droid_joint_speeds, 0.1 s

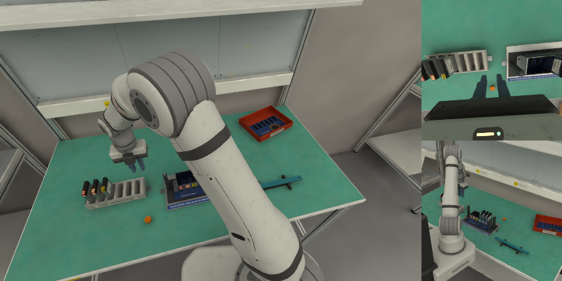R joints -46 35 98 -1 49 36, 442 395 173, -1 -3 -100, 19 -98 3, 22. Torso joints 564. Base. Camera 4 146 775, 68 -4 -73, -5 -100 0

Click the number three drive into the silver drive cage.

[-0.34, 0.40, -0.63, -0.13, 0.23, 0.42, 0.80, 0.000, 0.000, 0.000, 0.00]
